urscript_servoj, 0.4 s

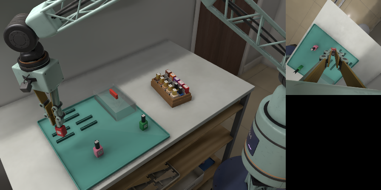R joints -14 46 68 1 67 -63, 935 236 180, -3 1 -100, 97 -23 -4, 17. Torso joints 23. Base. Camera 528 831 827, 11 -76 -64, -99 -13 -2
servoj([-0.2489, 0.8017, 1.1938, 0.0194, 1.1765, -1.0938])
rq_move(231)
set_torso([0.023])
set_base([0.000, 0.000, 0.0000])

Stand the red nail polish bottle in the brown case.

servoj([-0.1678, 0.6674, 1.4526, 0.0224, 1.1088, -1.0212])
rq_move(245)
set_base([0.000, 0.000, 0.0003])
